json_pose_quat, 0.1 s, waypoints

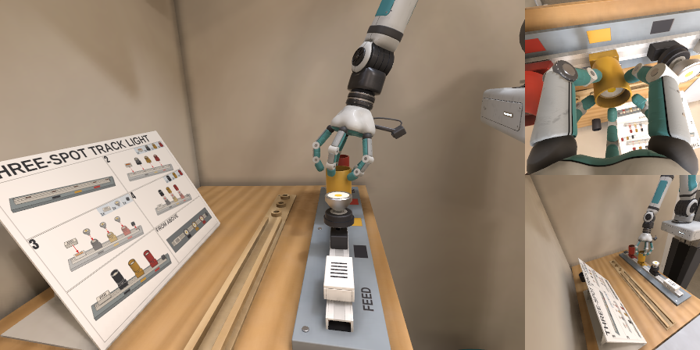R 462 113 145, 26 23 -94, 69 64 35, 66, tips 0 -38 144, 37 -9 144, 25 33 146, -25 34 146, -37 -10 144. Base. Camera 317 773 318, 45 -86 -25, -89 -44 -8
{"arm": {"position": [0.462, 0.113, 0.145], "rotation": [0.071, 0.394, 0.902, 0.161], "gripper": 0.066, "thumb": [0.000, -0.038, 0.144], "index": [0.037, -0.009, 0.144], "middle": [0.025, 0.033, 0.146], "ring": [-0.025, 0.034, 0.146], "little": [-0.037, -0.010, 0.144]}, "base": [0.000, 0.000, 0.000]}

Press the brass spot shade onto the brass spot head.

{"arm": {"position": [0.462, 0.113, 0.185], "rotation": [0.070, 0.391, 0.904, 0.157], "gripper": 0.088, "thumb": [0.000, -0.055, 0.146], "index": [0.051, -0.016, 0.145], "middle": [0.030, 0.041, 0.146], "ring": [-0.030, 0.042, 0.146], "little": [-0.050, -0.016, 0.145]}, "base": [0.001, 0.001, 0.000]}
